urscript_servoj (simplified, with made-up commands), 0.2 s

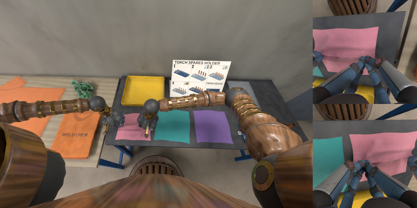R joints 26 60 -112 121 51 -79 58, 399 86 50, 1 17 -99, 73 67 12, 0, tips 0 -10 180, 8 1 183, -2 10 184, -13 2 180. L joints 75 80 -129 132 59 -61 19, 405 265 49, 0 -18 -98, -69 71 -13, 0, tips 0 9 181, 8 -1 183, -2 -10 181, -10 1 178. Torso joints 470. Base. Camera 104 5 848, 51 2 -86, 3 -100 0
right: servoj([0.4604, 1.0494, -1.9482, 2.1129, 0.8942, -1.3854, 1.0120])
right: rq_move(255)
right: set_thumb([0.000, -0.010, 0.180])
right: set_index([0.008, 0.001, 0.183])
right: set_middle([-0.002, 0.010, 0.184])
right: set_ring([-0.013, 0.002, 0.180])
left: servoj([1.3053, 1.3881, -2.2496, 2.3079, 1.0253, -1.0678, 0.3346])
left: rq_move(255)
left: set_thumb([0.000, 0.009, 0.181])
left: set_index([0.008, -0.001, 0.183])
left: set_middle([-0.002, -0.010, 0.181])
left: set_ring([-0.010, 0.001, 0.178])
set_torso([0.470])
set_base([0.000, 0.000, 0.0000])

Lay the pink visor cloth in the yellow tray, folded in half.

right: servoj([0.4595, 1.0506, -1.9456, 2.1145, 0.8964, -1.3878, 1.0122])
right: set_thumb([0.000, 0.008, 0.170])
right: set_index([-0.021, 0.000, 0.167])
right: set_middle([0.000, -0.019, 0.167])
right: set_ring([0.010, 0.000, 0.167])
left: servoj([1.3045, 1.3891, -2.2468, 2.3104, 1.0279, -1.0694, 0.3358])
left: set_thumb([0.000, -0.011, 0.168])
left: set_index([-0.022, 0.000, 0.162])
left: set_middle([0.000, 0.018, 0.162])
left: set_ring([0.012, 0.000, 0.163])
set_base([0.000, 0.000, -0.0001])
